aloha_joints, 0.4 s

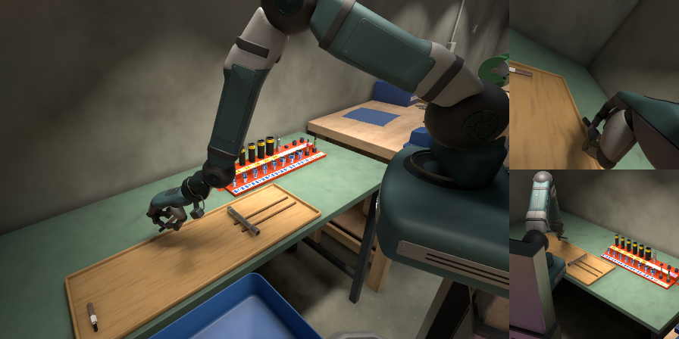R joints -17 53 108 -31 3, 631 197 75, 21 10 -97, 94 25 23, 1, tips 18 35 106, 19 56 107, 6 45 64. Torso joints 758. Base. Camera 147 557 554, 44 -75 -49, -87 -49 -3
[-0.304, 0.932, 1.880, -0.549, 0.049, 0.01, 0.018, 0.035, 0.106, 0.019, 0.056, 0.107, 0.006, 0.045, 0.064, 0.758, 0.000, 0.000, 0.000]

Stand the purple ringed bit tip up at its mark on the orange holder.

[-0.291, 0.961, 1.940, -0.745, 0.323, 0.00, 0.018, 0.038, 0.104, 0.019, 0.053, 0.106, 0.006, 0.045, 0.064, 0.758, 0.000, 0.000, 0.001]
